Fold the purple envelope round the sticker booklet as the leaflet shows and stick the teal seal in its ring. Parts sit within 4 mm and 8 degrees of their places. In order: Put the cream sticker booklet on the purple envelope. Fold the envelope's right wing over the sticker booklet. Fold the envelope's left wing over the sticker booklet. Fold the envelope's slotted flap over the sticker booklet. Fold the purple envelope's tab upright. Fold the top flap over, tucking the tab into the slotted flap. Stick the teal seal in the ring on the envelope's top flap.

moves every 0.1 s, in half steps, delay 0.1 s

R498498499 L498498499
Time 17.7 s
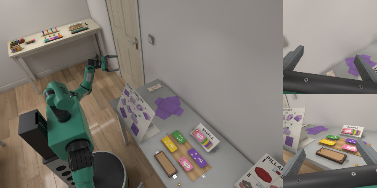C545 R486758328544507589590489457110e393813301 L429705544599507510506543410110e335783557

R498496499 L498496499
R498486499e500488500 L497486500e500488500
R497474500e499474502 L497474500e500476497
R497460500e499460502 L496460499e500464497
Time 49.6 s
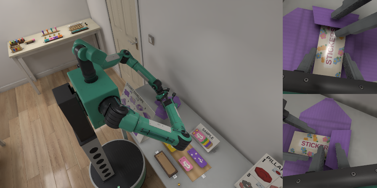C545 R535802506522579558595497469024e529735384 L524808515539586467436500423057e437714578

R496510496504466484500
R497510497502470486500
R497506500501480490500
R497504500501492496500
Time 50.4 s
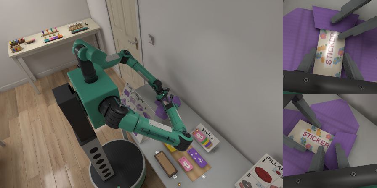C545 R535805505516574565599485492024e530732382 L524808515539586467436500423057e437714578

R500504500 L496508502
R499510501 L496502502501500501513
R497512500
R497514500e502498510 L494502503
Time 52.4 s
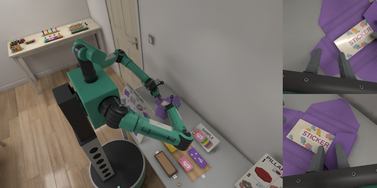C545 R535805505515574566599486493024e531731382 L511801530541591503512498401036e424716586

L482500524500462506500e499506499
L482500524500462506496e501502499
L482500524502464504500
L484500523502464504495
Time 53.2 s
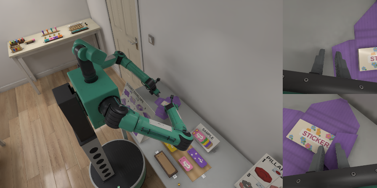C545 R535805505515574566599486493024e531731382 L504802540528593523561501421022e423720585

L484510520500468503500
L488516516500474503500
L493520510500484503500
L497520503
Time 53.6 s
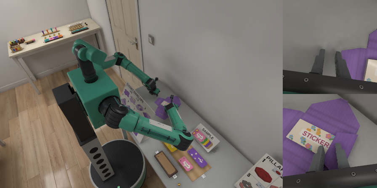C545 R535805505515574566599486493024e531731382 L501804544520594528576503436022e422723585

L497518500e506504494
L499514501
L499512501
L499512499
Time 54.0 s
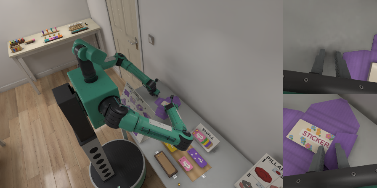C545 R535805505515574566599486493024e531731382 L501808544519594528577503436022e423724584

L499508499
hold
hold
L508504494
L517502491
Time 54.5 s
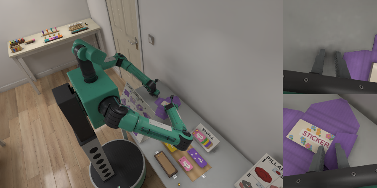C545 R535805505515574566599486493024e531731382 L501808544520594528577503436022e423725583

L517500491
hold
L503492500
L503486500
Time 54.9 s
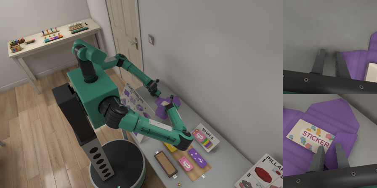C545 R535805505515574566599486493024e531731382 L503808543519594528577504436022e425725582

L504478498
L504476498
L506476497
L507478496
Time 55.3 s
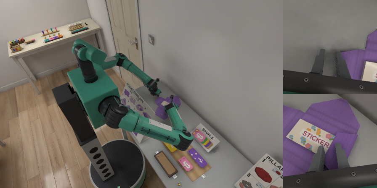C545 R535805505515574566599486493024e531731382 L504805543519594528577504436022e425723583

L510478493
L511478491
L514478488
L515478487
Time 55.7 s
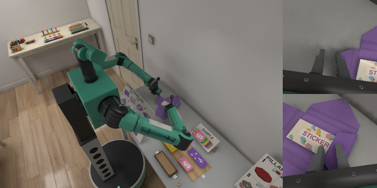C545 R535805505515574566599486493024e531731382 L505801542519594528577504436022e426722582

L510476493
L503478500499500499503
L504502501493500490500
L513530498487500482500e479518508
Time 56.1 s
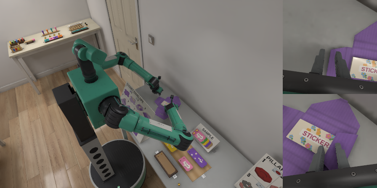C545 R535805505515574566599486493024e531731382 L507796540519594528577503436025e428720582

L511548497487500482500
L508546497488500486500
L507532493493500490500
L507514493
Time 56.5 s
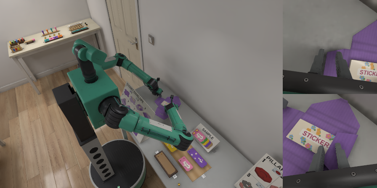C545 R535805505515574566599486493024e531731382 L510804540530593520577489437025e423725583

L508496494
L507486493500500503496
L507480493500502506500
L510478490499502507494
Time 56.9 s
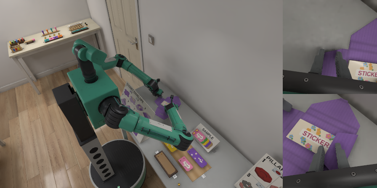C545 R535805505515574566599486493024e531731382 L511805539531593519577488437022e424726582

L514482488496502510500
R500514497 L515484487496502513496
L521490481498500517500
L522496480499500521500
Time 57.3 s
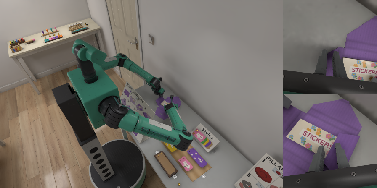C545 R535805506515574566599486493024e531731382 L513801537524596517576492436012e428724580

L518500481501500525500
L510500490501500523500
L503500494500500514500
hold
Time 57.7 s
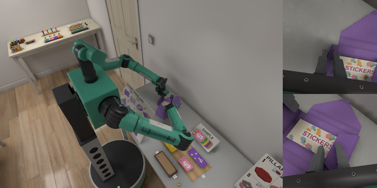C545 R535805506515574566599486493024e531731382 L517801533508598517577505436012e438723573

hold
hold
L500498500
hold
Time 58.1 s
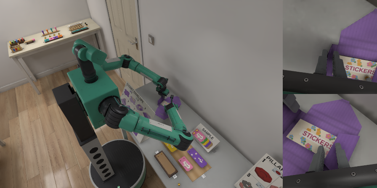C545 R535805506515574566599486493024e531731382 L517801533506598517577507436012e439722573

L501500501
L501500501
hold
hold
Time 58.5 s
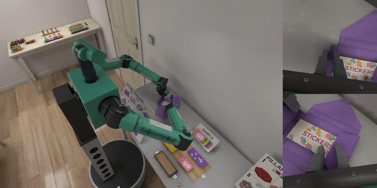C545 R535805506515574566599486493024e531731382 L517801533506598517577507436012e439722572

hold
L501500499
L504500498500502500488
hold
L500500500
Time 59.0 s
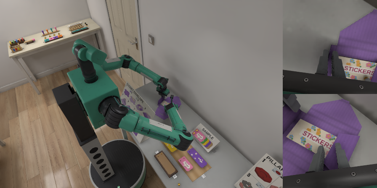C545 R535805506515574566599486493024e531731382 L518801533506598517576507436001e439723572

hold
hold
R500512497
R501508496
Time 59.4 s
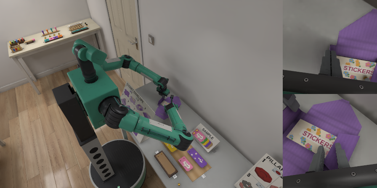C545 R535805506515574566599486493024e531731382 L518801533506598517576507435000e439723572

R504508496
R507508493
hold
R503508494
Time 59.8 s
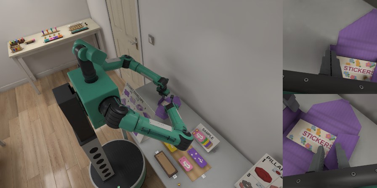C545 R535805505515574566599486493024e531731382 L518801533506598517576507435000e439723572

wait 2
R500504497
R499500499
R497498500
R496498502
R494498503
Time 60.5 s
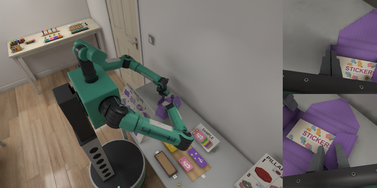C545 R536805505515574565599486493024e531731382 L518801533506598517576507435000e439723572

R494498503
hold
hold
hold
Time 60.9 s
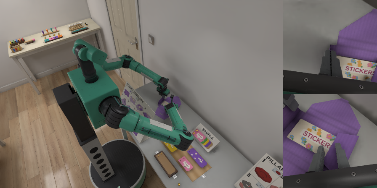C545 R535805505515575565599486493024e531731382 L518801533506598517576507435000e439722572

hold
hold
R496500502
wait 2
R497498500
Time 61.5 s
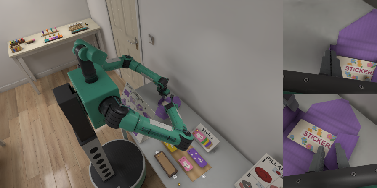C545 R535805506515575565599486493024e531731383 L518801533506598517576507435000e439722572

hold
R497500500
R497506500
R497510497 L499498499
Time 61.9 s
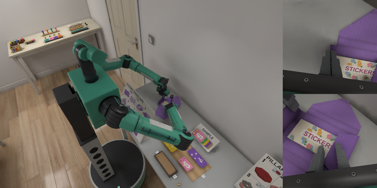C545 R535805506515575565599486493024e531731383 L518801533506598517576507435000e439722572

R497512497 L500492497
L504486496
L508482491
L511484488
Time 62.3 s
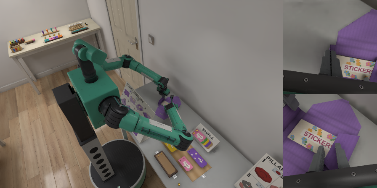C545 R535805506515574566599486493024e531732382 L519800533506598518576507435000e440722572

L515492487
L515498487
L510502490
L504502496499500499540
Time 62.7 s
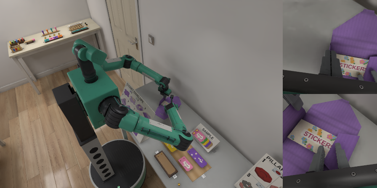C545 R535805506515574566599486493024e531732382 L522798530506598518576507436000e442721570

L499502499499500499540
L497500500499500499540
L499498501500500500540
L499498501500500500536
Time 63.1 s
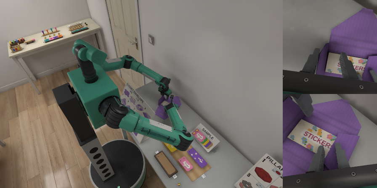C545 R535805506515574566599486493024e531732382 L522798530506598517576507435055e443722569

hold
L500498500499500499500
L511494491491500495500
L521490481484500490500
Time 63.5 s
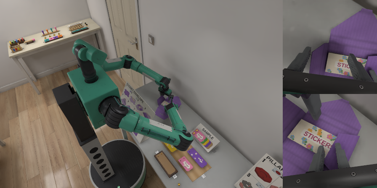C545 R535805506515574566599486493024e531732382 L522798530506598516576506435080e443722569

L528488477481500488500
L529488475480500489500
L529496475482500496500
L526508475484500502500
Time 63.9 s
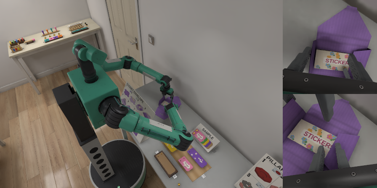C545 R535805506515574566599486493024e531732382 L528796525513599503576492436080e442723569

L522516480486502506500
L515520484489502509500
L511522491495500509500
L508526491502500507500
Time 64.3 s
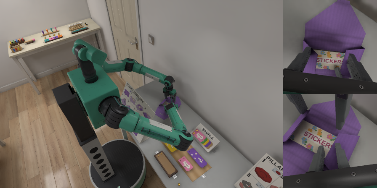C545 R535805506515574566599486493024e531732382 L533800521508599494576490436080e445726564

L503526497504500507500
L500522497506500506500
L497514500504500504500
hold
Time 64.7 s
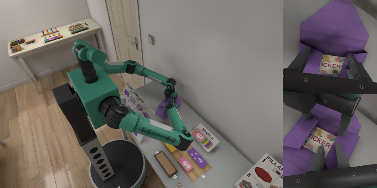C545 R535805506515574566599486493024e531732382 L534805520503600497576496436080e449727558

hold
hold
hold
hold
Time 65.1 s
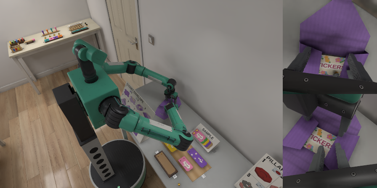C545 R535805506515574566599486493024e531732382 L534805520503600498576496435080e450727558

L497502500501500501500
L497506500504500504500
L497508500504500507500
L497510500503500506500
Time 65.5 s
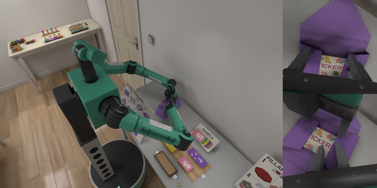C545 R535805506515574566599486493024e531732382 L534806520501600500576499435080e450727557

L497512500
L497516500500500500503
L496516502
L494516503
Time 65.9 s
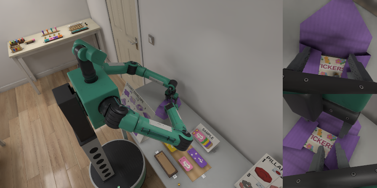C545 R535805506515574566599486493024e531732382 L534806520499600502576502435082e452727554

L492514506
L490514507
hold
hold
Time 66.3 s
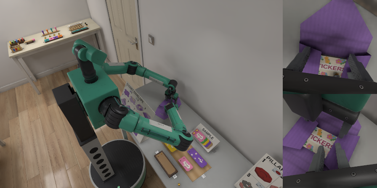C545 R535805505515574566599486493024e531732382 L534806520498600502576502435082e452727554

hold
hold
hold
L492514506
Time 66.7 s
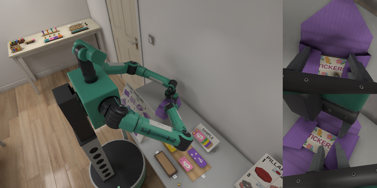C545 R535805505515574566599486493024e531732382 L534806520498600502576503435082e452727555

hold
L490514507
hold
L492514506
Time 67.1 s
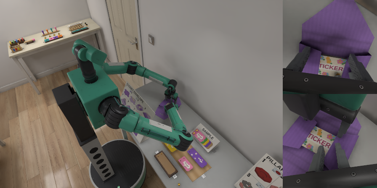C545 R535805506515574566599486493024e531732382 L533806521498600502576503435082e451727555

hold
hold
hold
R497502497 L497514503
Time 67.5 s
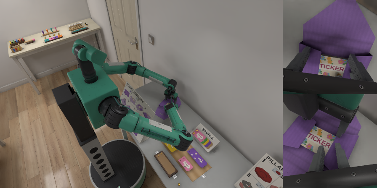C545 R535805506515574566599486493024e531732382 L533806521498600502576503435083e451727555

R496492496497498500500 L499516501
R486478489494486500500
R475466479490472502500
R468472470487462502500
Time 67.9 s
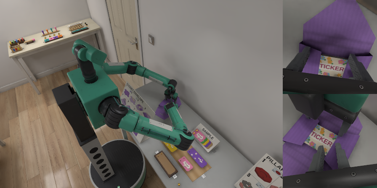C545 R533803504511575565599486500024e532729382 L533806521498600502576503435083e451727555

R465482461487460502500e527420501
R464490457489462503500e521428501
R462498456487462505500e516442501
R459502456487462505500e510460501
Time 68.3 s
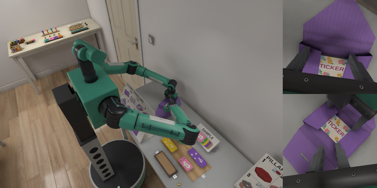C545 R526799495493581558596489527024e537714381 L533806521498600502576503435083e451727555

R461504454487460505500
R464504454489462503500
R462504453489462503500
R462504453489462503500
